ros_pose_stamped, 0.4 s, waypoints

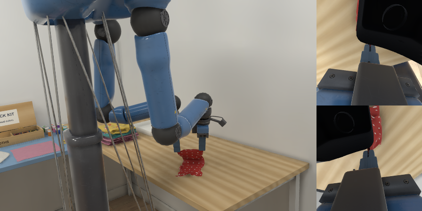R 403 20 899, 5 17 -98, 53 83 17, 2. L 306 80 896, 11 12 -99, -53 -84 -16, 2. Base. Camera -304 -1041 1368, 42 88 -20, 89 -44 -7
right_pose: {position: {x: 0.4026, y: 0.0198, z: 0.8988}, orientation: {x: -0.278, y: -0.957, z: -0.088, w: 0.002}}
right_gripper: {position: 0.0018}
left_pose: {position: {x: 0.3058, y: 0.0796, z: 0.8959}, orientation: {x: -0.957, y: 0.277, z: -0.035, w: 0.074}}
left_gripper: {position: 0.0019}
base: {forward: 0.0000, left: 0.0000, turn_left: 0.000}

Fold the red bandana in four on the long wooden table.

right_pose: {position: {x: 0.3970, y: 0.0108, z: 0.8962}, orientation: {x: -0.278, y: -0.957, z: -0.088, w: 0.002}}
right_gripper: {position: 0.0031}
left_pose: {position: {x: 0.2996, y: 0.0702, z: 0.8927}, orientation: {x: -0.957, y: 0.277, z: -0.037, w: 0.075}}
left_gripper: {position: 0.0041}
base: {forward: 0.0000, left: 0.0001, turn_left: 0.000}
